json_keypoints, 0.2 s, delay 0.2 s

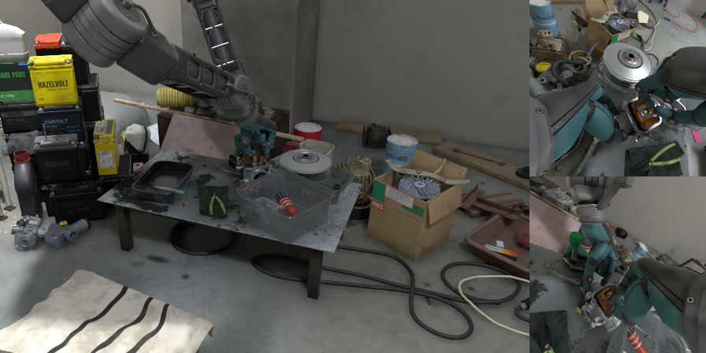R 495 14 100, 1 0 -100, 67 74 0, 0, tips 19 38 106, 19 53 108, 6 44 64, -10 42 56. L 478 64 58, -28 -70 -66, -89 -8 46, 18, tips 15 -24 125, 15 -69 125, 7 -43 68, -10 -41 61. Base. Camera 459 -1126 639, 4 89 -46, 100 -4 2
{"right": {"points": [494.2, 13.9, 219.8, 488.2, 6.5, 99.8, 501.7, 21.3, 99.9], "thumb": [18.7, 37.6, 106.5], "index": [18.9, 52.9, 108.1], "middle": [6.3, 44.4, 63.5], "ring": [-9.9, 42.2, 55.8]}, "left": {"points": [511.6, 147.1, 137.8, 461.4, 62.1, 67.0, 494.8, 65.1, 49.8], "thumb": [14.8, -23.5, 124.7], "index": [14.9, -68.9, 124.6], "middle": [6.7, -43.4, 67.8], "ring": [-10.0, -41.4, 61.1]}, "base": [0.0, 0.0, 0.000]}

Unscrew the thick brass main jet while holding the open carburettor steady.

{"right": {"points": [491.9, 13.5, 215.3, 488.6, 4.0, 95.3, 496.2, 22.5, 95.3], "thumb": [20.4, 56.2, 94.2], "index": [22.7, 35.3, 95.7], "middle": [6.2, 44.0, 63.8], "ring": [-9.8, 41.9, 56.4]}, "left": {"points": [510.5, 148.1, 137.3, 466.9, 63.8, 63.0, 487.1, 65.5, 52.6], "thumb": [13.7, -28.0, 123.9], "index": [15.4, -66.1, 124.2], "middle": [6.7, -43.5, 67.8], "ring": [-9.9, -40.9, 61.3]}}
